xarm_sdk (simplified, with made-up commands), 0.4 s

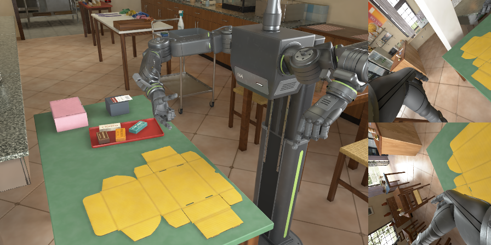R 514 97 380, -23 95 20, 35 27 -90, 61, tips 13 -11 103, 13 89 104, 5 37 62, -8 34 56, -18 33 50. L 328 465 413, 0 0 -100, -100 0 0, 61, tips 13 11 103, 13 -89 104, 5 -37 62, -8 -33 55, -18 -33 50. Base. Camera 902 884 796, -43 -78 -46, -88 48 0
right.set_servo_cartesian([513.7, 97.4, 379.7, -77.3, -23.4, 8.2])
right.set_gripper_position(642)
right.move_thumb(12.7, -10.6, 103.2)
right.move_index(13.1, 88.9, 103.9)
right.move_middle(5.2, 36.8, 62.3)
right.move_ring(-8.4, 33.6, 55.5)
right.move_little(-17.9, 32.9, 50.0)
left.set_servo_cartesian([328.3, 464.6, 412.6, 179.9, -0.2, -90.0])
left.set_gripper_position(642)
left.move_thumb(12.7, 10.6, 103.2)
left.move_index(13.1, -88.9, 103.9)
left.move_middle(5.2, -36.8, 62.3)
left.move_ring(-8.5, -33.3, 55.4)
left.move_little(-17.7, -32.7, 50.1)
base.move(0.0, 0.0, 0.0)

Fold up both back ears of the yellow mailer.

right.set_servo_cartesian([632.7, -92.1, 306.9, -63.3, 38.8, -48.1])
right.set_gripper_position(640)
right.move_thumb(12.5, -10.3, 103.3)
right.move_index(13.1, 89.0, 104.1)
right.move_middle(5.3, 36.6, 62.6)
right.move_ring(-8.8, 33.7, 56.0)
right.move_little(-17.2, 33.0, 50.5)
left.set_servo_cartesian([328.2, 464.6, 412.8, 179.9, 0.0, -90.0])
left.set_gripper_position(644)
left.move_thumb(12.6, 10.3, 103.3)
left.move_index(13.4, -89.1, 104.2)
left.move_middle(5.4, -36.3, 62.8)
left.move_ring(-8.5, -33.4, 55.3)
left.move_little(-17.3, -32.4, 50.6)
base.move(0.0, -0.1, 0.0)
